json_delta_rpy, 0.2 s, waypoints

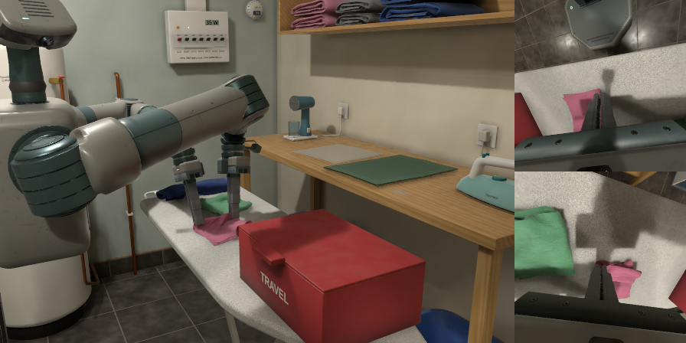R 552 153 907, -12 -23 -97, 3 -97 23, 3. L 441 154 908, 8 -30 -95, 3 95 -30, 5. Base. Camera 37 -1008 1369, 44 86 -25, 89 -46 -2

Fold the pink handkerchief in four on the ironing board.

{"right": {"position": {"x": 1.3, "y": 5.4, "z": 0.3}, "rotation": {"roll": 0.1, "pitch": -0.2, "yaw": 0.0}, "grip": 0.18}, "left": {"position": {"x": 0.1, "y": 6.1, "z": -0.8}, "rotation": {"roll": 0.1, "pitch": 0.2, "yaw": 0.0}, "grip": 0.18}, "base": {"forward": -0.1, "left": 0.0, "turn_left": 0.0}}
